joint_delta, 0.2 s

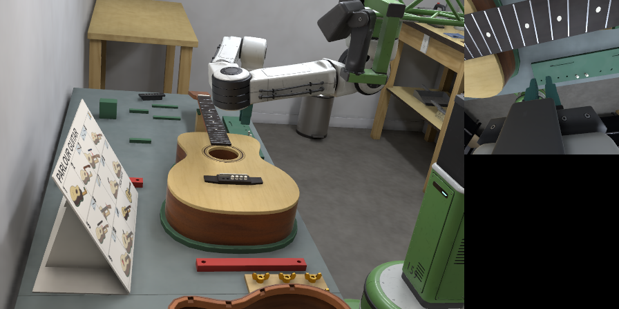R joints -15 81 89 122 -83 -95 -106, 576 -248 990, 0 0 -100, 0 -100 0, 18. Torso joints 446. Base. Camera 969 1390 1624, -20 -89 -41, -98 16 12

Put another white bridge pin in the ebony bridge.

R595478518447534516457500 B500500500
